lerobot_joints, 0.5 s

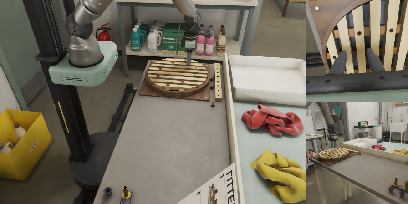R joints -2 40 22 106 -23 38 37, 517 163 80, 0 0 -100, 0 -100 0, 44. Torso joints 550. Base. Camera 545 -972 703, -15 77 -62, 98 17 -2
{"j1.pos": -2.1, "j2.pos": 40.4, "j3.pos": 21.6, "j4.pos": 106.3, "j5.pos": -23.0, "j6.pos": 37.8, "j7.pos": 37.3, "grip.pos": 40, "t1.pos": 549.9, "forward.pos": 0.0, "left.pos": 0.0, "turn_left.pos": 0.0}

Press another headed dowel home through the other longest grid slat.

{"j1.pos": 1.2, "j2.pos": 52.7, "j3.pos": 21.0, "j4.pos": 83.9, "j5.pos": -22.8, "j6.pos": 47.6, "j7.pos": 27.7, "grip.pos": 40, "t1.pos": 550.4, "forward.pos": 0.0, "left.pos": 0.0, "turn_left.pos": 0.0}
